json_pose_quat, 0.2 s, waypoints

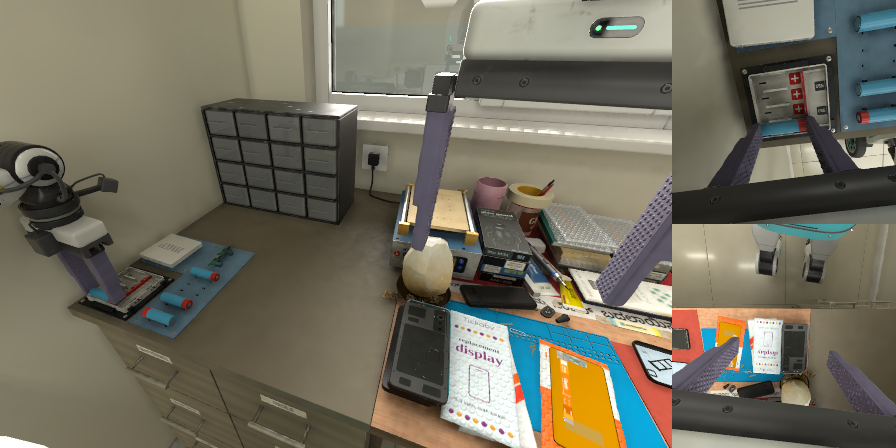R 372 -3 287, 0 0 -100, 0 100 0, 128. L 284 626 30, -1 4 -100, 14 -99 -4, 64. Base. Camera 149 41 430, 75 39 -53, 46 -89 0
{"right": {"position": [0.372, -0.003, 0.287], "rotation": [0.000, 0.000, 1.000, 0.000], "gripper": 0.128}, "left": {"position": [0.284, 0.626, 0.030], "rotation": [0.021, -0.997, -0.071, 0.001], "gripper": 0.064}, "base": [0.000, 0.000, 0.000]}

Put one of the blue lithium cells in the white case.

{"right": {"position": [0.372, -0.002, 0.287]}, "left": {"rotation": [0.018, -0.997, -0.073, 0.001], "gripper": 0.075}}
